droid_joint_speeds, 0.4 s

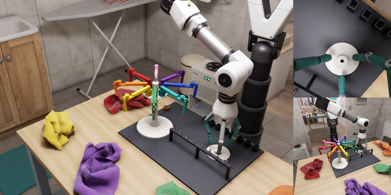R joints 87 4 -117 92 85 -63 0, 507 111 45, 0 0 -100, 0 100 0, 52, tips 0 -32 200, 28 16 200, -28 16 200. Torso joints 487. Base. Camera 1308 514 803, -61 -58 -54, -69 72 0

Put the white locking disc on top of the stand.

[-0.06, -0.04, -0.07, -0.08, -0.03, 0.07, -0.01, 0.85, 0.000, 0.028, 0.000, -0.022, -0.012, 0.000, 0.023, -0.012, 0.000, -0.001, 0.000, 0.000, 0.000]
